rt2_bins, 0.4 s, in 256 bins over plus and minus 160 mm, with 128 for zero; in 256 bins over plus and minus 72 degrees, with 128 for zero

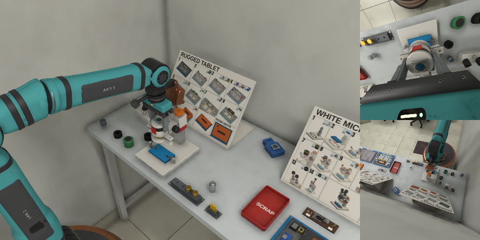R 546 35 177, 1 0 -100, -10 100 0, 60. Base. Camera 28 -745 934, 49 61 -62, 77 -64 -3

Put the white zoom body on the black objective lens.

0 128 128 126 128 128 128 131 128 128 128
